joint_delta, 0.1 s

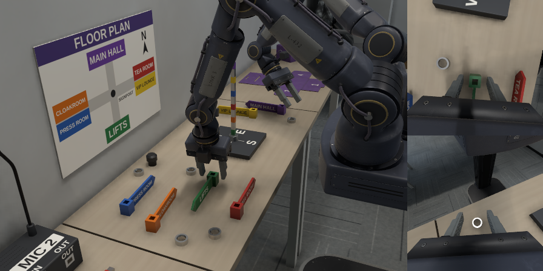R joints 15 51 -9 89 -9 78 9, 346 -296 829, -66 24 -71, 35 94 0, 52. L joints 2 46 -9 109 4 24 82, 437 188 787, 1 -26 -97, -100 -8 1, 52. Torso joints 517. Base. Camera 17 1063 1381, 41 -80 -44, -90 -44 -4

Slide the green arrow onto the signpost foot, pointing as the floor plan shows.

L519524509499505470487500 B500500500
